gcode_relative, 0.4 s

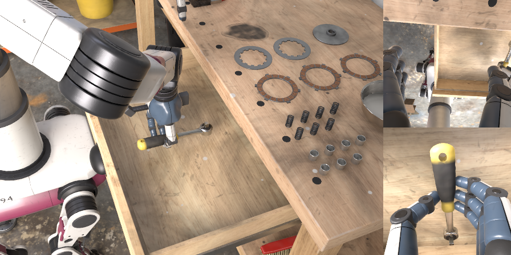R 414 -281 63, 0 0 -100, 0 100 0, 19, tips 0 -19 144, 23 20 146, 0 18 147, -23 17 147. L 531 -12 274, 0 0 -100, 0 -100 0, 126, tips 0 76 145, 23 -74 147, 0 -74 147, -23 -74 147. Camera 199 -941 844, 27 63 -73, 93 -37 3

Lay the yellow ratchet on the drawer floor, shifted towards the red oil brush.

T1 G91 G1 X-7.8 Y24.0 Z-1.3 A0.2 B-0.1 C9.8 S3.9
